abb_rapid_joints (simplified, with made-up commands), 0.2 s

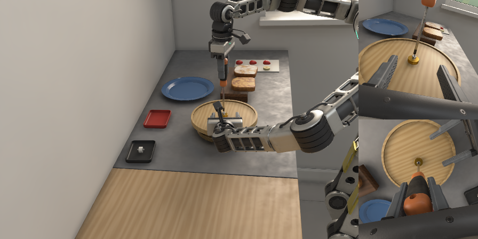R joints 104 -4 -100 50 -72 91 -118, 527 36 1087, 0 0 -100, 16 99 0, 33. L joints 62 46 -89 74 -8 51 -112, 512 108 957, 14 -97 -18, -99 -15 1, 70. Torso joints 462. Base. Camera 299 1350 1686, 25 -83 -50, -97 -25 -7
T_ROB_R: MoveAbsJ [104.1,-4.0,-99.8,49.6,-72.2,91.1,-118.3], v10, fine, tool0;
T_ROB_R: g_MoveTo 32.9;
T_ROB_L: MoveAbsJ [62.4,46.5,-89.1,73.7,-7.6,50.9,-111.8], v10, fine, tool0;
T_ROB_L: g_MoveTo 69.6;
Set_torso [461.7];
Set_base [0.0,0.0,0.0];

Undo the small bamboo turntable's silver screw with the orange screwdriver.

T_ROB_R: MoveAbsJ [105.1,-4.6,-101.9,48.9,-70.0,90.2,-89.5], v50, fine, tool0;
T_ROB_R: g_MoveTo 23.0;
T_ROB_L: MoveAbsJ [62.4,46.5,-89.1,73.8,-7.6,50.9,-111.8], v10, fine, tool0;
Set_base [0.0,0.1,0.0];
